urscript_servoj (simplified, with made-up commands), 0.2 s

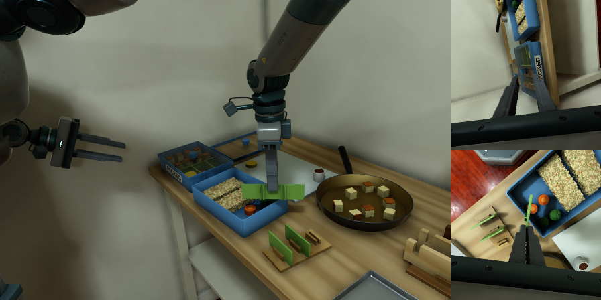R joints 44 105 -93 128 -115 47 -51, 225 -564 117, 0 -1 -100, 99 -11 0, 3. L joints -7 8 -42 130 21 -58 74, 375 -139 158, 42 -79 -44, -25 37 -89, 30. Torso joints 867. Base. Camera -441 -532 512, 91 10 -41, 7 -99 -9
right: servoj([0.7702, 1.8381, -1.6285, 2.2389, -2.0156, 0.8126, -0.8817])
right: rq_move(249)
left: servoj([-0.1214, 0.1482, -0.7395, 2.2760, 0.3633, -1.0202, 1.2933])
left: rq_move(195)
set_torso([0.867])
set_base([0.000, 0.000, 0.0000])

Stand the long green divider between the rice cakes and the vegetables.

right: servoj([0.7541, 1.7790, -1.5443, 2.2823, -2.0226, 0.8937, -1.1244])
right: rq_move(255)
set_base([0.000, 0.000, 0.0004])
